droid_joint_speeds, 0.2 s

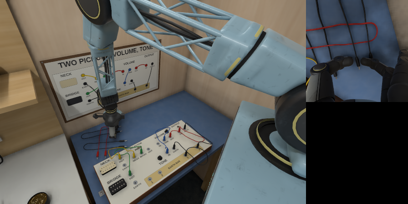R joints -2 69 -13 94 -150 -15 -155, 731 -109 10, 6 -8 -99, 55 -83 10, 18, tips 0 -22 158, 30 120 161, 0 20 160, -30 125 157. Torso joints 777. Base. Camera 182 341 724, 44 -68 -59, -84 -55 2

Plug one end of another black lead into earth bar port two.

[0.00, 0.02, 0.00, -0.01, 0.01, 0.01, 0.00, 0.88, 0.000, 0.000, 0.000, 0.000, 0.003, -0.008, 0.000, 0.000, 0.000, 0.000, 0.000, 0.000, 0.000, 0.000, 0.000, 0.00]
